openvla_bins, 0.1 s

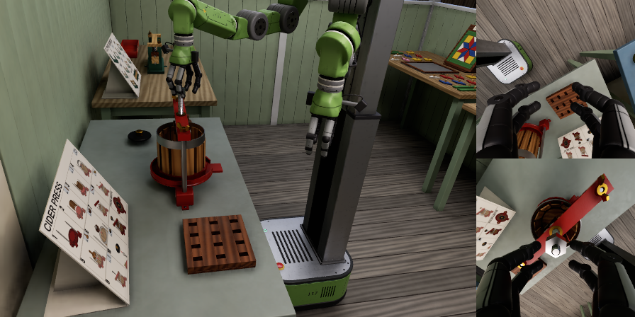R -177 -225 1213, -6 88 48, 52 -38 76, 44, tips 18 -30 147, 18 30 147, -18 29 146, -18 -30 146. L 206 -33 935, -6 87 48, -36 43 -83, 49, tips 19 33 147, 18 -32 147, -18 -33 147, -18 33 147. Base. Camera 765, 6 -87 -48

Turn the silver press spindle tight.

129 127 131 131 92 108 89 128 128 128 128 128 128 128 128 128 128 128 128 128 128 128 128 128 128 101 128 128 128 128 128 128 128 128 128 128 128 128 128 128 128
